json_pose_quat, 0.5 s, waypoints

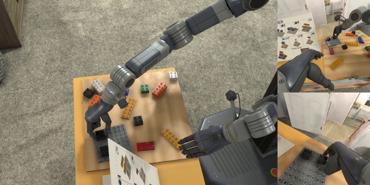R 717 -63 31, 6 37 -93, 99 -10 3, 16, tips 17 25 124, 15 66 125, 7 45 62, -10 43 56, -22 41 51. L 428 120 120, 1 -43 -91, -100 -1 0, 96, tips 15 12 123, 21 -106 124, 4 -106 125, -13 -107 122, -28 -104 102. Base. Camera 799 536 1103, -21 -55 -81, -93 37 0
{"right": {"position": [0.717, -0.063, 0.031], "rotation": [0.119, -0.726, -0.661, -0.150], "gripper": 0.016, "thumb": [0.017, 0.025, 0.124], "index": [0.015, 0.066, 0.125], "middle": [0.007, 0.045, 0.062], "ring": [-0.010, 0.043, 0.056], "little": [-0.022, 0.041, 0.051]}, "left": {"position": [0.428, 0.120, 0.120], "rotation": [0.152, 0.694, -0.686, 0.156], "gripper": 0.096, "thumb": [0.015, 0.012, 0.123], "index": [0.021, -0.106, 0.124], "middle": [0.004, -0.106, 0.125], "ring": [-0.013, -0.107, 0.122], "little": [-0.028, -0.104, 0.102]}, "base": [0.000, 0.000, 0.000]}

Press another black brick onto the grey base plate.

{"right": {"position": [0.716, -0.063, 0.024], "rotation": [0.120, -0.728, -0.660, -0.142], "gripper": 0.000, "thumb": [0.017, 0.040, 0.121], "index": [0.017, 0.052, 0.121], "ring": [-0.010, 0.044, 0.055], "little": [-0.021, 0.041, 0.052]}, "left": {"position": [0.430, 0.120, 0.119], "rotation": [0.152, 0.695, -0.685, 0.156]}, "base": [0.000, -0.001, 0.000]}
